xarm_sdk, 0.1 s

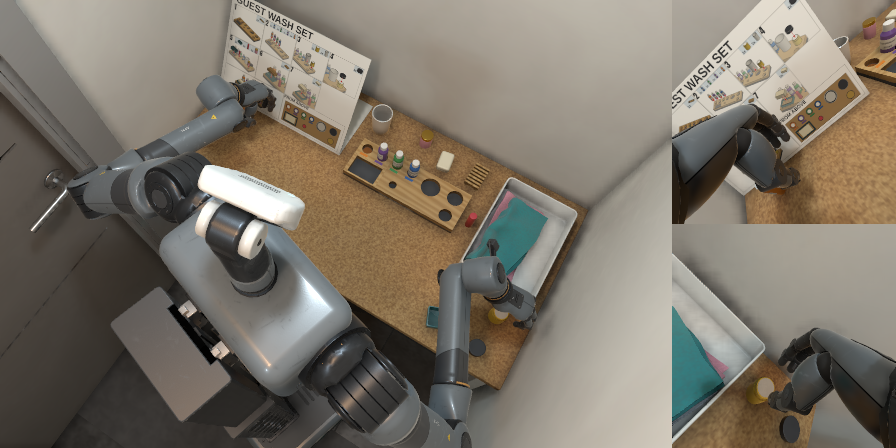R 495 -293 106, -1 0 -100, 46 -89 0, 42, tips 17 18 124, 26 76 125, 6 76 124, -15 76 121. L 375 503 123, -1 -1 -100, -98 -21 1, 44, tips 17 -17 124, 26 -77 125, 6 -77 125, -15 -77 121. Base. Camera -6 -244 1408, 24 27 -93, 76 -66 0
right.set_servo_cartesian([494.8, -293.4, 106.1, -179.8, 0.3, 27.2])
right.set_gripper_position(369)
right.move_thumb(16.6, 17.8, 124.0)
right.move_index(26.2, 76.2, 125.0)
right.move_middle(5.6, 75.6, 124.3)
right.move_ring(-15.2, 76.0, 120.5)
left.set_servo_cartesian([374.7, 503.1, 122.9, 179.6, -0.3, -77.7])
left.set_gripper_position(388)
left.move_thumb(16.9, -16.5, 123.9)
left.move_index(26.2, -76.8, 125.1)
left.move_middle(5.6, -76.9, 124.7)
left.move_ring(-15.3, -77.4, 121.2)
base.move(0.0, 0.0, 0.0)

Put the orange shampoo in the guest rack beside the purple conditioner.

right.set_servo_cartesian([495.1, -293.4, 106.0, -179.8, 0.3, 27.2])
right.move_thumb(16.5, 17.9, 124.0)
right.move_index(26.3, 76.3, 125.0)
right.move_middle(5.6, 75.5, 124.2)
right.move_ring(-15.6, 76.1, 120.5)
left.set_servo_cartesian([365.6, 543.0, 119.7, 179.6, -0.1, -77.7])
left.move_thumb(16.8, -16.6, 123.9)
left.move_middle(5.6, -77.6, 124.6)
left.move_ring(-15.4, -77.5, 121.3)
